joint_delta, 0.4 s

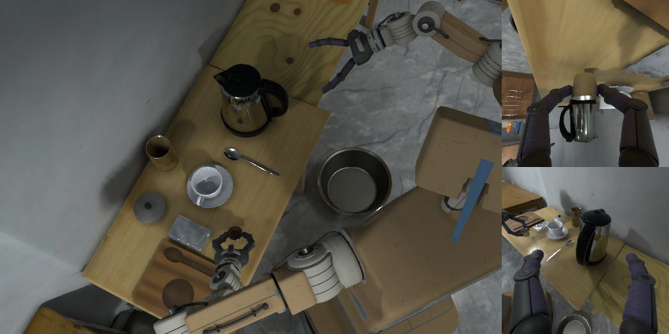R joints 71 21 -60 61 -52 18 137, 557 -18 269, 22 88 -42, 97 -24 0, 126, tips 0 -74 146, 0 74 147. L joints 37 88 -111 119 28 -10 -33, 281 388 50, 65 -31 -70, 44 90 0, 35, tips 0 26 146, 0 -26 146. Torso joints 480. Base. Camera -113 408 1513, 36 -10 -93, -42 -90 -7

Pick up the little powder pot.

R500500500499500500500500t500500500i500500500 L504513506512489500501485t500489497i500516496 B500500500
